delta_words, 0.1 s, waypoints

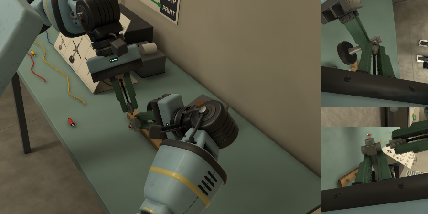R -1 519 675, -65 46 60, -34 -89 31, 12. L -33 477 675, 35 88 -32, -93 29 -22, 12. Base. Camera 779, 4 58 82, 100 -8 0

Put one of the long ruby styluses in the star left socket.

R right 0 tipaway 0 close 12 L right 3 down 6 near 2 tipaway 0 close 3 B499500500
